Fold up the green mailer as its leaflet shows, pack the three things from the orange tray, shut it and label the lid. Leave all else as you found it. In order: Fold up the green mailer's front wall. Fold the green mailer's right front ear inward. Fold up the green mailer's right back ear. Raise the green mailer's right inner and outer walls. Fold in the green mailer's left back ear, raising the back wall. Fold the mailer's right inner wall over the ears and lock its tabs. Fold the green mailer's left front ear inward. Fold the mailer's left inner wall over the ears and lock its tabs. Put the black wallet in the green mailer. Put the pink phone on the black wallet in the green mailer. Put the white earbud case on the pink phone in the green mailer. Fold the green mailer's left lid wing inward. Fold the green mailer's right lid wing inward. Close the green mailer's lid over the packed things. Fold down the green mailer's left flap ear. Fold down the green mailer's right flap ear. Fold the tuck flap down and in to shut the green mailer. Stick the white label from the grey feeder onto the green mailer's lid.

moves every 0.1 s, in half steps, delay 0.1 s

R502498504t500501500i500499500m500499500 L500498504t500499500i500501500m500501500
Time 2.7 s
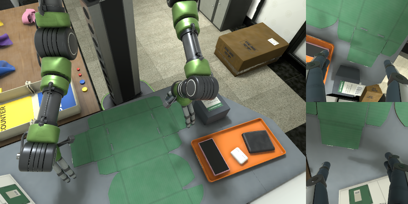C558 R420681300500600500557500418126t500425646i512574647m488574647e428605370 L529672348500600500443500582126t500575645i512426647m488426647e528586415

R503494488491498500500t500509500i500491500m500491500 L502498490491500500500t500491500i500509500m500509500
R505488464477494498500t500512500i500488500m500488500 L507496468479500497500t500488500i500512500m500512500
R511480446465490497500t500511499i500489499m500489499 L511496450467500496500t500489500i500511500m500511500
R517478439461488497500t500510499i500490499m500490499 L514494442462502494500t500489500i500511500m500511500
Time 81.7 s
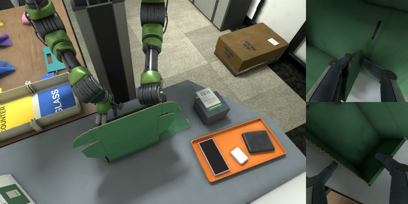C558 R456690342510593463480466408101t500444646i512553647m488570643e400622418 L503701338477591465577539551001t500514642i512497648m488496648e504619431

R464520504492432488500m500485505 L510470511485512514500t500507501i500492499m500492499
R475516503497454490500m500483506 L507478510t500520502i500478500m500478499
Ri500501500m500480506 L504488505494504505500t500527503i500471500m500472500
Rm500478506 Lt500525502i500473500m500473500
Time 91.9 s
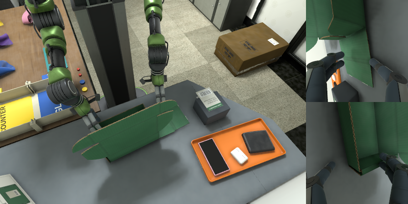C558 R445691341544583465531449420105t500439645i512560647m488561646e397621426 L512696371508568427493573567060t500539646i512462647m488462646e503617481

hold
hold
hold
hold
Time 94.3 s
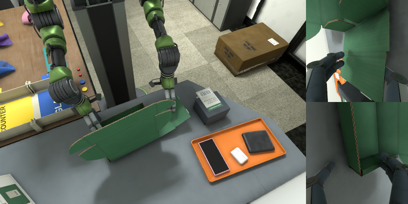C558 R446692342544582463529448420106t500439645i512560647m488562646e397621427 L523688363507570429493572569061t500540646i512462647m488462646e500620472

R507532510m500457501 L492420475507510497500
L469420459506514495500
L452426447507514492500
L437438439507514492500
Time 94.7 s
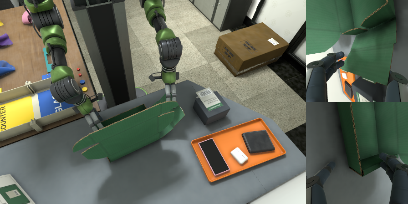C558 R447692342544582463529448420106t500439645i512560647m488564646e396621427 L519675358504572431500569572061t500540646i512462647m488462646e502621468

L429452436507512492500t500498500
L424468439505510493500
Rm500456500 L426482444505508496500
R497530504 L446492462504506498500t500498500
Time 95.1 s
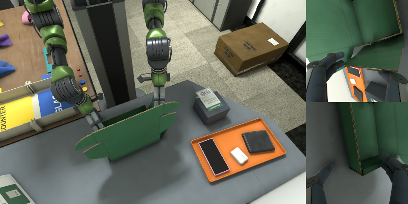C558 R447692342544582463530448420106t500439645i512560647m488563646e396621427 L507668349503574433507567574061t500540646i512462647m488462646e505622458

Rm500455500 L472498478
hold
hold
L500502496500500500500
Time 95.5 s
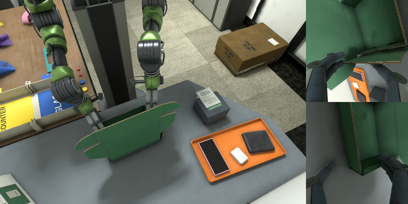C558 R447692342544582463530448420106t500439645i512560647m488563646e396621427 L504667346503575434509566575060t500539646i512462647m488462646e505622455

hold
L486504489504494498500
L463510478510484497500
L445524469515476495500
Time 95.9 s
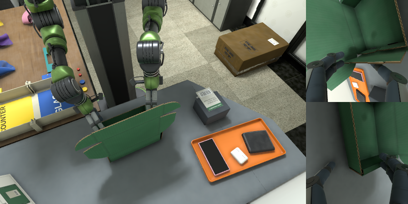C558 R447692342544582463530448420106t500439645i512560647m488563646e396621427 L502668345505576435507565576060t500539646i512462647m488462646e504622453

L440542463520474495500
L449556464522472496500
L466564470523470498500
L480566476523470498500t500501500
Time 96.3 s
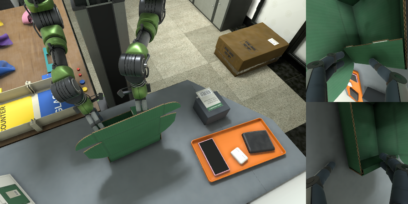C558 R447692342544582463530448420106t500439645i512560647m488563646e396621427 L494674341516582445497556583058t500537645i512462647m488462646e503621443

Rm500455499 L492564484524470499500
L502560490524474499500t500502500
L512556497521478503500t500503500
L518556500519484502500t500505501
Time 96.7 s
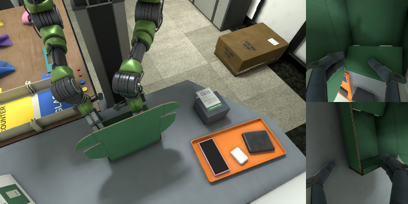C558 R447692342544582463530447420106t500439645i512560647m488563646e396621427 L493685339525588460483544588057t500536645i512462647m488462646e500619430

L523556502517488498500
L525548506513494496500t500506501
L529534508
Rm500455500 L535520512
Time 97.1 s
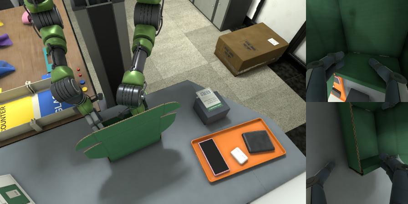C558 R447692342544582463530447420106t500439645i512560647m488563645e396621427 L496693340528591471477536591059t500538646i512462647m488462646e499616422

L536512514502500499500t500505500
L539508517
L542506518
Rm500455500 L538502515t500507501
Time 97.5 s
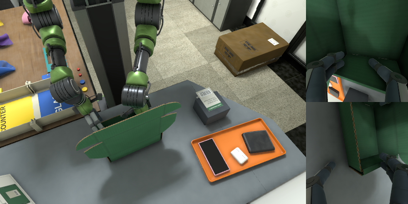C558 R447692342545582463530447421106t500439645i512560647m488563645e396621427 L500694342528592472476535591058t500538645i512462647m488462646e501617424

L530496512
L523498511
L518506509t500506500
L514518506
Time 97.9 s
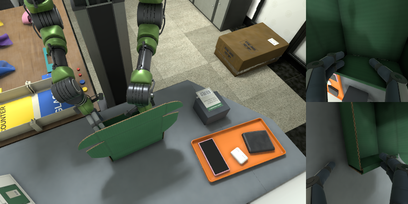C558 R448692342545582464532447421106t500439645i512560647m488563645e396621426 L503693342528592471475536590059t500539646i512462647m488462646e501618426

L512526507t500506500
L512528507
L512530506t500507501
L511524504t500508501
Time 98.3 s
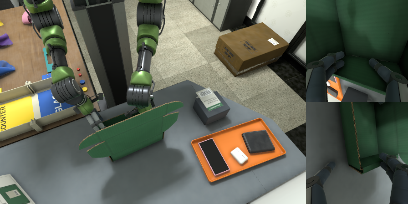C558 R448692342545582464532448421106t500439645i512560647m488563645e397621426 L503696343528592472475535590059t500538645i512462647m488462646e501617425

L512518506
Lt500508501
L512512506
Lt500508501
Rm500456501
Lt500508501
